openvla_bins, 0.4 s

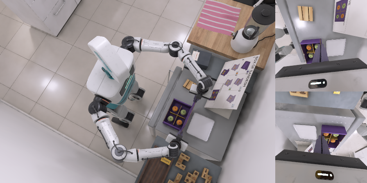R 291 282 1361, 35 -20 91, -85 -47 23, 2. L 397 58 1375, 4 41 91, 92 35 -20, 2. Base. Camera 2388, -9 -29 -95

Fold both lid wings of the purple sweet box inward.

122 123 131 132 143 181 1 121 126 129 122 112 75 1 128 128 128
